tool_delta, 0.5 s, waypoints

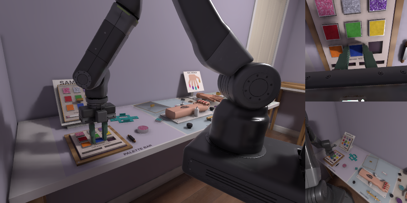R -176 290 521, 0 100 0, 81 0 59, 29. Base. Camera 318, 1 27 96, 100 -5 0

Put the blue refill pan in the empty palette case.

R500500495500500500494 B500500500
